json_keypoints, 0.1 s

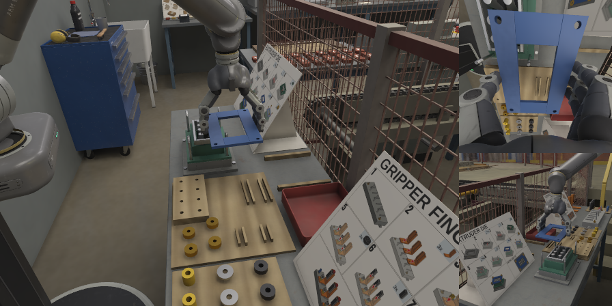R 622 14 1025, 2 -1 -100, 98 -22 2, 130, tips 0 -78 177, 30 75 178, 0 75 178, -30 75 178. Base. Camera 340 -745 1427, 29 80 -53, 93 -36 -4
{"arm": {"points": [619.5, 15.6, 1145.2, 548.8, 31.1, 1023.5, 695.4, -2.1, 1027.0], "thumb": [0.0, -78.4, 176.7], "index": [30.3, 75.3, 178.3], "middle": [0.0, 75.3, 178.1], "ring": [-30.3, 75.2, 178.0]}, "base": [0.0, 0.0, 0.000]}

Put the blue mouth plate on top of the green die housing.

{"arm": {"points": [602.7, 62.3, 1151.1, 538.0, 76.4, 1030.2, 670.3, 46.5, 1032.1], "thumb": [0.0, -56.1, 179.3], "index": [30.3, 64.0, 179.9], "middle": [0.0, 63.2, 179.7], "ring": [-30.3, 62.2, 179.5]}, "base": [0.1, 0.0, 0.000]}
